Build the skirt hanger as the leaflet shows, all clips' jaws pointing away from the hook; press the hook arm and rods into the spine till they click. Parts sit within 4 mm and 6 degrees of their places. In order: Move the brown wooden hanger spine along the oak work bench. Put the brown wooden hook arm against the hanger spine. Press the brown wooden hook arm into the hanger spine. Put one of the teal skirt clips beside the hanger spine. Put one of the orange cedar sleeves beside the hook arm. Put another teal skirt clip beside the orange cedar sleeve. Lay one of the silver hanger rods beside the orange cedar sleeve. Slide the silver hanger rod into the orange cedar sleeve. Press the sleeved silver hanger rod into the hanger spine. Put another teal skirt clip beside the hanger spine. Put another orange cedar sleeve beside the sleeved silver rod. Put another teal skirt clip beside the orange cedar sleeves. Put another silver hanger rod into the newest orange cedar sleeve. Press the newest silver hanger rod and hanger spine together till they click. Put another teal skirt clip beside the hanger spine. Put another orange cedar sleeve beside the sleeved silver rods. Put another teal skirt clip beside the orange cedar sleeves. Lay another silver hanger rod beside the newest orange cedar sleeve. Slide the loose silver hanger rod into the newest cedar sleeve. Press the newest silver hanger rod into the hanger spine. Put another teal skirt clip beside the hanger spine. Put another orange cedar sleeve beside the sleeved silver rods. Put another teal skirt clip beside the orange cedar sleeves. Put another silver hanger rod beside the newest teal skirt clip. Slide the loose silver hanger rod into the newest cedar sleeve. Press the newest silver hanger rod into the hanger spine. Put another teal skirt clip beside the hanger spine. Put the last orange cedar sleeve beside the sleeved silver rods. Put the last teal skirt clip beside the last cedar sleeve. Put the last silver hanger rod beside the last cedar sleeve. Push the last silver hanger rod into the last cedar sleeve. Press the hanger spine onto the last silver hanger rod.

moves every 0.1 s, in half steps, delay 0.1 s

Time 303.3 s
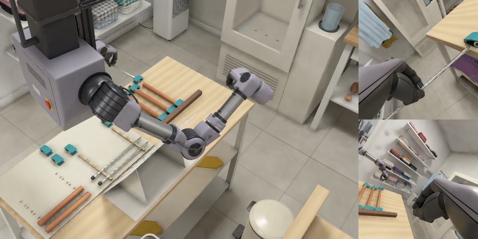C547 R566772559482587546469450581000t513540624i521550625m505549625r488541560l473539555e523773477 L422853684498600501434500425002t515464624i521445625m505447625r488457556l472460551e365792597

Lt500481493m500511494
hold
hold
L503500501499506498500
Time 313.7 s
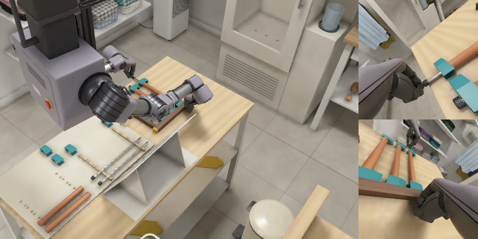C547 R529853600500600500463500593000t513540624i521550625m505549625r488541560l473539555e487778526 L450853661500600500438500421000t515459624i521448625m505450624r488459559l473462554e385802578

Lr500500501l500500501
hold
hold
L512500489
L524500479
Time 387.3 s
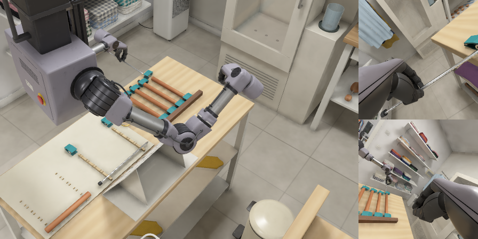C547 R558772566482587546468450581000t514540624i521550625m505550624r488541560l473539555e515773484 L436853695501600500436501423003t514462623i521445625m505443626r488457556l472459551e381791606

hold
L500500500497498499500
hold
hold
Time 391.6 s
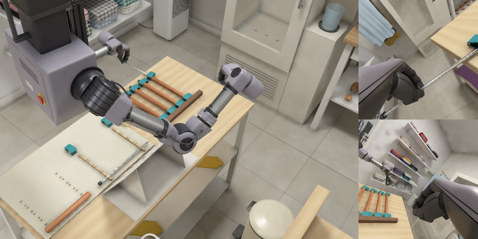C547 R558772566482587547468450581000t514540624i521550625m505550624r488541560l473539555e515773484 L439853692499600501441500419003t515462624i521445625m505444625r488457556l472459551e384793603

hold
hold
hold
L503500501499504498500
L506500498498508497500
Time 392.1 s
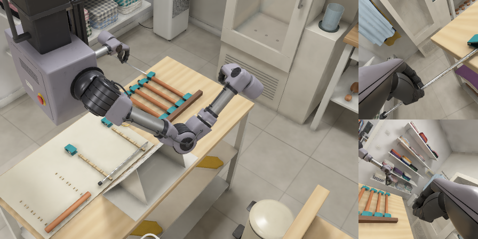C547 R558772566482587546468450581000t514540624i521550625m505550624r488541560l473539555e515773484 L439853692499600500440500420003t515462624i521445625m505444625r488457556l472459551e384793603

hold
hold
hold
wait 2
L503500498
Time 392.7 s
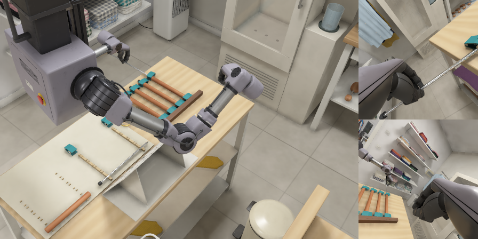C547 R558772566482587546468450581000t514540624i521550625m505550624r488541560l473539555e515773484 L439853692500600500438500422003t515462624i521445625m505444625r488457556l472459551e384793604

L507502493
L511500491
L514500488
L517500486
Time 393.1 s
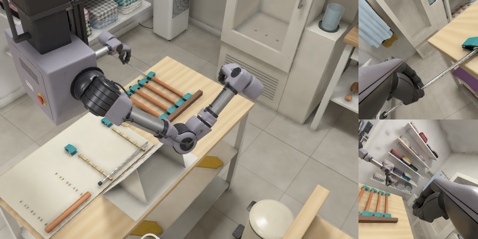C547 R558772566482587546468450581000t514540624i521550625m505550624r488541560l473539555e515773484 L441853690500600500438500421003t515462624i521445625m505444625r488457556l472459551e385793603

L519500485
L512500489
hold
hold
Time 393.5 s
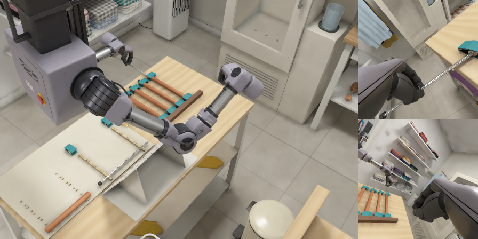C547 R558772566482587546468450581000t514540624i521550625m505550624r488541560l473539555e515773484 L444853688500600500438500422003t515462624i521445625m505444625r488457556l472459551e386794601

hold
hold
hold
L507500496
L512500489t501484494
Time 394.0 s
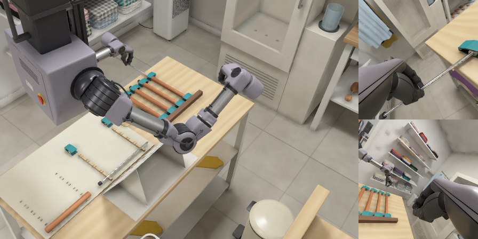C547 R558772566482587546468450581000t514540624i521550625m505550624r488541560l473539555e515773484 L444853688500600500438500422003t515462624i521445625m505444625r488457556l472459551e386794601

L515498487
L515500487
L514500488
L514500488
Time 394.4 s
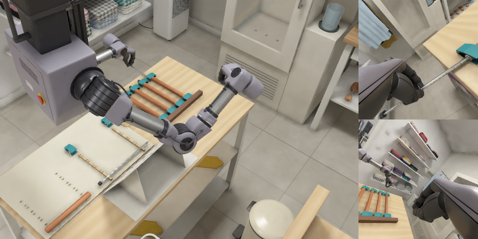C547 R558772566482587546468450581000t514540624i521550625m505550624r488541560l473539555e515773484 L448853685500600500438500421003t514462624i521445625m505444625r488457556l472459551e388795599

hold
L505500497
hold
hold
hold
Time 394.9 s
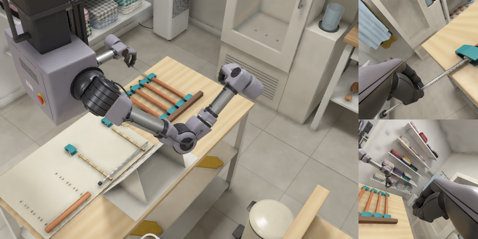C547 R558772566482587546468450581000t514540624i521550625m505550624r488541560l473539555e515773484 L449853684500600500438500422003t514462624i521445625m505444625r488457556l472459551e389795598

hold
hold
hold
hold
Lt503484494
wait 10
L524500482
L546500464
L556500455
L555500456
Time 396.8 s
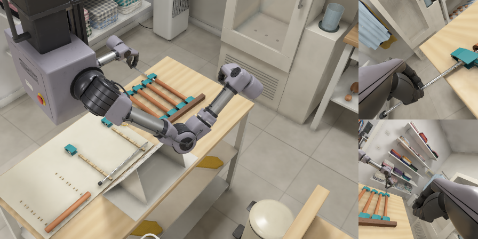C547 R558772566482587547468450581000t514540624i521550625m505550624r488541560l473539555e515773484 L454853680500600500438500421003t515462624i521445625m505444625r488457556l472459551e393796595

L551498458501498497500
L553500457
L553500457
L549500462
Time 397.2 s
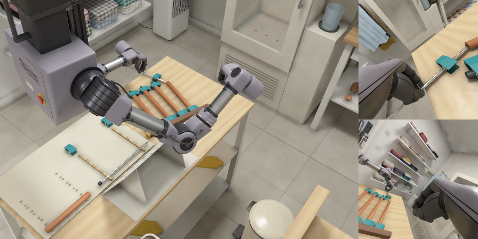C547 R558772566482587546468450581000t514540624i521550625m505550624r488541560l473539555e515773484 L466853671501600500439501421002t516462624i521444625m505446624r488457556l472459551e400796588

L530500477
Lm500502499
hold
hold
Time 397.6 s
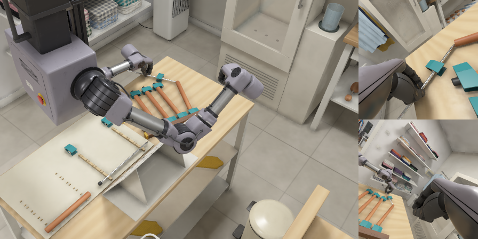C547 R558772566482587546468450581000t514540624i521550625m505550624r488541560l473539555e515773484 L473853665501600500439501421002t518463624i521443626m505448623r488457556l472459551e405796585

hold
hold
L489500502t498483493i499514494
L477500506
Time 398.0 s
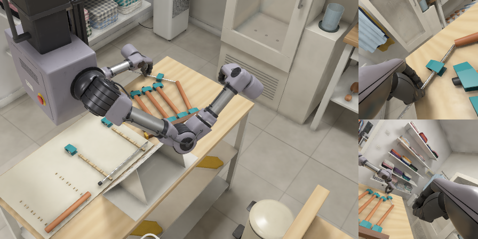C547 R558772566482587547468450581000t514540624i521550625m505550624r488541560l473539555e515773484 L472853666501600500439501421002t518463624i521443626m505448623r488457556l472459551e405796585

L474500508
L474500508
L476500507
L476500507
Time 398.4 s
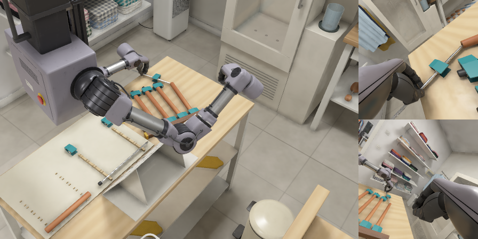C547 R558772566482587547468450581000t514540624i521550625m505550624r488541560l473539555e515773484 L467853667501600500439501421002t516462623i521443626m505446624r488457556l472459551e401797585

hold
L497500502t500485494m500505498
hold
hold
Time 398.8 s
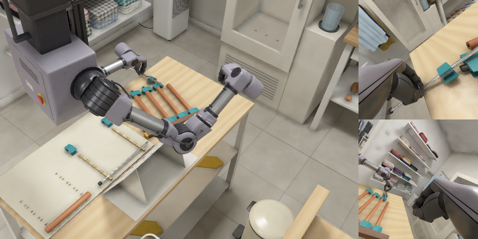C547 R558772566482587546468450581000t514540624i521550625m505550624r488541560l473539555e515773484 L464853668501600500439501421002t513462623i521445625m505444625r488457556l472459551e398798586

hold
hold
Lt503484495i499511496m500507497
L503498505500502500500
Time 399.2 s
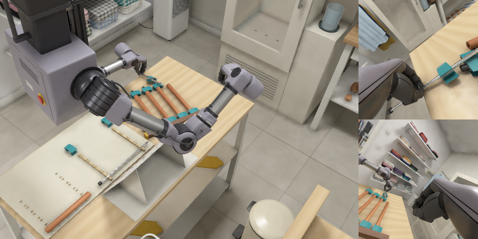C547 R558772566482587546468450581000t514540624i521550625m505550624r488541560l473539555e515773484 L464853668501600500439501421002t513462623i521445625m505444625r488457556l472459551e398798586

L511498512501504502500
L515498519503506501500t504484494
L516498520503508501500
L513500520503508501500
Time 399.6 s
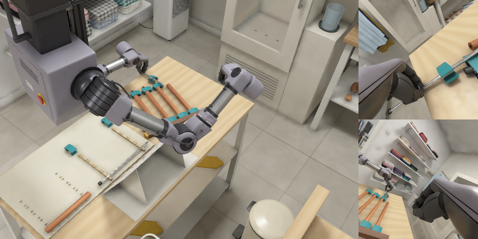C547 R558772566482587547468450581000t514540624i521550625m505550624r488541560l473539555e515773484 L466853671501600501436501423002t514462624i521445625m505444625r488457556l472459551e400796588

L516498520503508501500
L516498520503508501500
L515498519503508501500
L515498519503508501500
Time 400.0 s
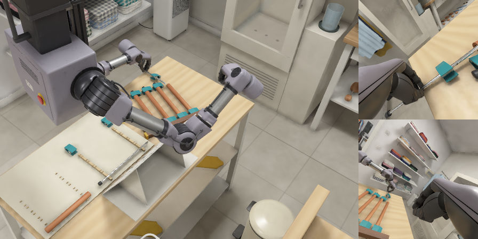C547 R558772566482587546468450581000t514540624i521550625m505550624r488541560l473539555e515773484 L470853675500600503431502427002t515462624i521445625m505445625r488457556l472459551e404793593

L515500519503508501500
L518500519503508501500
L517498518504508502500
L514498514507508503500
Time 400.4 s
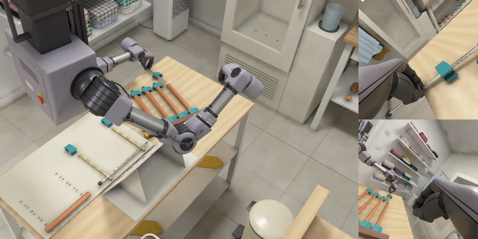C547 R558772566482587546468450581000t514540624i521550625m505550624r488541560l473539555e515773484 L473853680499600505427503432002t515462624i521445625m505445625r488457556l472459551e408789597

L512500511508506504500
L512500511508506504500
L511500509506506506500
L512498511508504504500
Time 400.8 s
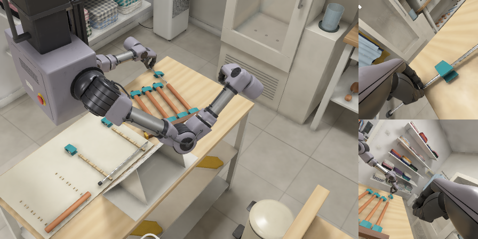C547 R558772566482587546468450581000t514540624i521550625m505550624r488541560l473539555e515773484 L476853683496599511423504436002t515462624i521445625m505445625r488457556l472459551e413785600

L511500509509504506500
L507500507506504506500
hold
L501500502
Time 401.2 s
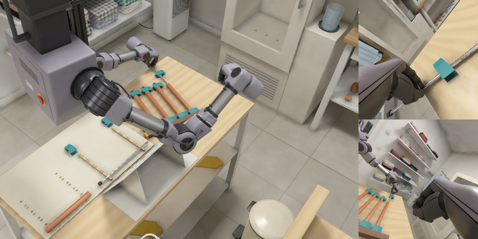C547 R558772566482587546468450581000t514540624i521550625m505550624r488541560l473539555e515773484 L478853685493599515421504439002t515462624i521445625m505445625r488457556l472459551e415783601

hold
hold
hold
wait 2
L502500496500502500500
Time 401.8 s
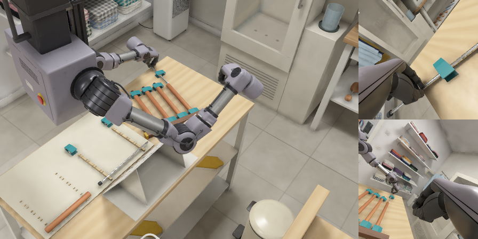C547 R558772566482587546468450581000t514540624i521550625m505550624r488541560l473539555e515773484 L478853685493599515421504439002t515462624i521445625m505445625r488457556l472459551e416782602

L506500494499506498500
L507502493499506498500
L506500494500506500500
hold
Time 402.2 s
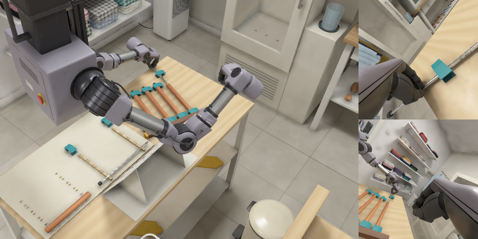C547 R558772566482587546468450581000t514540624i521550625m505550624r488541560l473539555e515773484 L479853683494599515419504442002t515462624i521445625m505445625r488457556l472459551e416783601

hold
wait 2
Lt504483493
hold
L500500500
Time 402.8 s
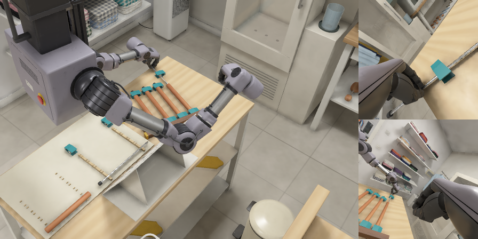C547 R558772566482587546468450581000t514540624i521550625m505550624r488541560l473539555e515773484 L479853683494599515418504442002t515462624i521445625m505445625r488457556l472459551e416783601

hold
hold
L499502498499502498500
L499502498499504498500
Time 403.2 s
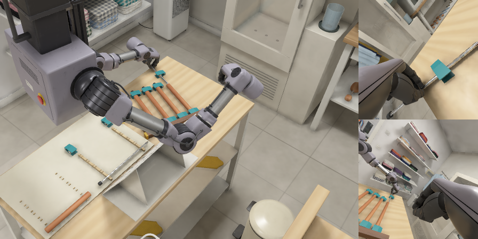C547 R558772566482587546468450581000t514540624i521550625m505550624r488541560l473539555e515773484 L479853683494599515418504442002t515462624i521445625m505445625r488457556l472459551e416783601

hold
hold
hold
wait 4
L500498500500502500500
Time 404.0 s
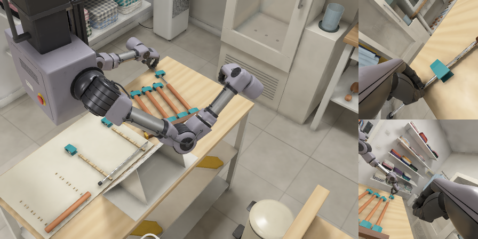C547 R558772566482587546468450581000t514540624i521550625m505550624r488541560l473539555e515773484 L479853683495599515417504444002t515462624i521445625m505445625r488457556l472459551e415783601

L500498500500504500500
L498498501501504502500
L499498503501504502500t502484494
L501498502
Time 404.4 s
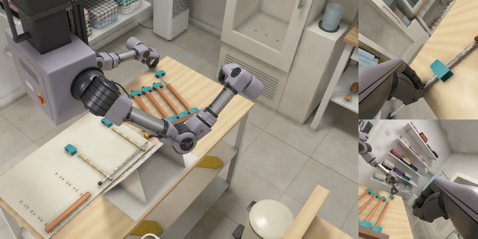C547 R558772566482587546468450581000t514540624i521550625m505550624r488541560l473539555e515773484 L479853683495599515416504446002t516462624i521445625m505445625r488457556l472459551e415783601

hold
hold
hold
hold
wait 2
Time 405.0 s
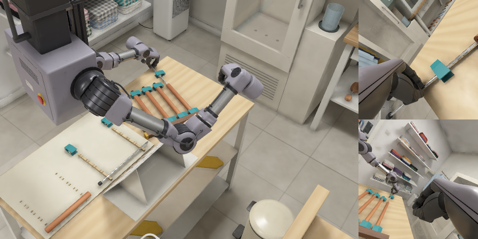C547 R558772566482587546468450581000t514540624i521550625m505550624r488541560l473539555e515773484 L479853683495599515416504447002t515462624i521445625m505445625r488457556l472459551e415783602

L501500497
L503498493499500498500
L506498491
L506500491
L507500488
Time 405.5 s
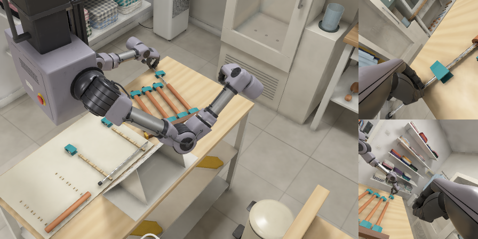C547 R558772566482587546468450581000t514540624i521550625m505550624r488541560l473539555e515773484 L480852682496599515416504446002t515462624i521445625m505445625r488457556l472459551e415783601

L507502488
L508502487
L509500489
L504498492
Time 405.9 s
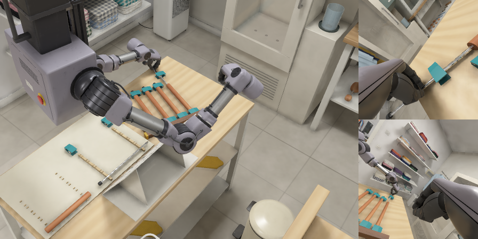C547 R558772566482587546468450581000t514540624i521550625m505550624r488541560l473539555e515773484 L482853679496599515416504447002t515462624i521445625m505445625r488457556l472459551e415785599

hold
hold
L501500502
hold
